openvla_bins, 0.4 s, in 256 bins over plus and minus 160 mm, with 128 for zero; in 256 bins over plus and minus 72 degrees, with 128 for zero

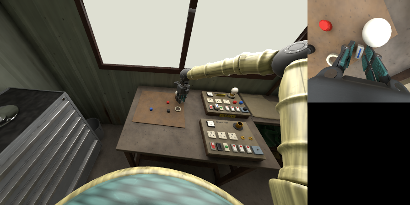R 221 -25 941, 0 70 71, 88 -33 33, 32. Base. Camera 691, 0 -71 -71

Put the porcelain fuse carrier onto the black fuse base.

128 128 128 128 128 128 21 128 128 128
